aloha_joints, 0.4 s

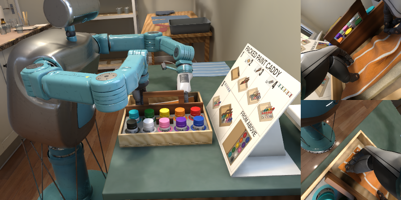R joints 109 28 -89 119 93 -82 -6, 413 -77 29, 6 -46 -88, -11 88 -47, 0, tips 14 43 125, 22 47 125, 4 48 126. L joints 105 18 -89 79 104 -56 -26, 581 -27 28, 0 0 -100, -13 99 0, 40, tips 15 -19 124, 21 -74 126, 4 -74 125. Torso joints 138. Base. Camera 644 -980 518, -18 89 -42, 98 17 -7
[1.837, 0.319, -1.549, 1.380, 1.808, -0.979, -0.459, 0.42, 0.015, -0.019, 0.124, 0.021, -0.074, 0.126, 0.004, -0.074, 0.125, 1.908, 0.483, -1.549, 2.079, 1.630, -1.432, -0.103, 0.00, 0.014, 0.043, 0.125, 0.022, 0.047, 0.125, 0.004, 0.048, 0.126, 0.138, 0.000, 0.000, 0.000]

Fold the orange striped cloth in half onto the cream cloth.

[1.841, 0.318, -1.550, 1.381, 1.807, -0.983, -0.456, 0.42, 0.015, -0.019, 0.124, 0.021, -0.074, 0.126, 0.003, -0.075, 0.126, 1.935, 0.519, -1.566, 2.135, 1.629, -1.416, 0.005, 0.00, 0.017, 0.060, 0.119, 0.020, 0.038, 0.120, 0.005, 0.042, 0.123, 0.136, 0.000, 0.000, 0.000]
